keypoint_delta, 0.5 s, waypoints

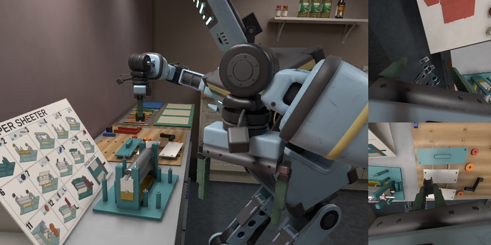R -176 267 1061, 0 100 1, -12 -1 99, 20. L 93 232 362, 1 100 0, -85 1 52, 110. Base. Camera 471, 1 27 96, 100 -3 0

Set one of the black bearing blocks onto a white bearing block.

R547464345491500509508500494 L500500500500499500500500500 B500500500
